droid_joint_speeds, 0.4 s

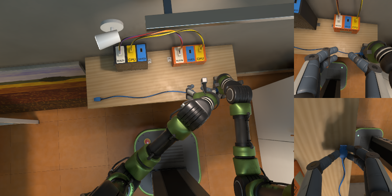R joints 3 -17 107 9 -53 169, 407 -222 867, -5 3 -100, -99 -10 5, 13, tips 0 -14 144, 12 16 146, -12 15 145. L joints -50 -8 125 8 -69 130, 389 -90 1057, 50 -1 -87, 0 -100 1, 25, tips 0 22 145, 12 -21 147, -12 -21 147. Torso joints 762. Base. Camera 253 127 1952, 13 -1 -99, -9 -100 0

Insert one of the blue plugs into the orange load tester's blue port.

[0.20, 0.21, -0.08, 0.62, -0.38, -0.02, 1.00, 0.000, -0.012, 0.008, 0.000, 0.010, 0.005, 0.000, 0.007, 0.005, 0.06, -0.01, -0.01, 0.10, 0.07, -0.04, 0.80, 0.000, 0.000, 0.000, 0.000, 0.000, 0.000, 0.000, 0.000, 0.000, 0.000, 0.000, 0.000, 0.000]
